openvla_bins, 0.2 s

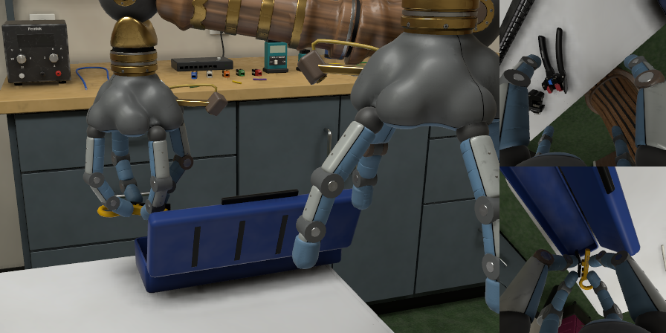R -151 50 843, -1 95 30, -82 17 -55, 28, tips 0 -25 176, 26 2 177, 2 23 175, -24 -2 175. L 153 61 550, 0 95 30, -30 -28 91, 195, tips 0 110 179, 110 0 179, 0 -110 179, -110 0 179. Camera 417, 0 -95 -30

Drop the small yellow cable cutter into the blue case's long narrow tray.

151 124 138 127 101 120 18 128 128 128 128 128 128 128 128 128 128 129 129 128 128 128 128 128 128 255 128 128 128 128 128 128 128 128 128 128 128 128
